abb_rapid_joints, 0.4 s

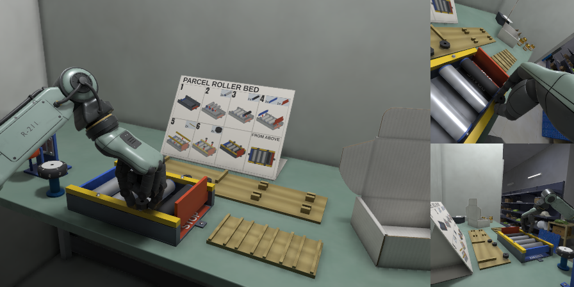R joints -4 1 116 -36 -103 62, 501 -86 902, 0 0 -100, 33 -94 0, 15, tips 18 32 148, 20 79 150, 8 54 76, -13 52 68. Torso joints 703. Camera 15 -529 1283, 82 46 -35, 51 -86 6
MoveAbsJ [-3.7,0.5,116.4,-36.4,-102.6,61.8], vmax, fine, tool0;
g_MoveTo 15.3;
Set_thumb [18.1,32.0,148.3];
Set_index [20.3,78.6,150.3];
Set_middle [8.4,54.2,75.7];
Set_ring [-13.4,52.1,67.8];
Set_torso [702.8];

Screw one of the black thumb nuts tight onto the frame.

MoveAbsJ [2.7,-5.1,122.5,-23.4,-88.2,35.5], vmax, fine, tool0;
g_MoveTo 23.5;
Set_thumb [19.5,26.9,148.3];
Set_index [19.9,85.4,149.3];
Set_middle [7.5,53.0,86.8];
Set_ring [-13.4,48.3,78.4];
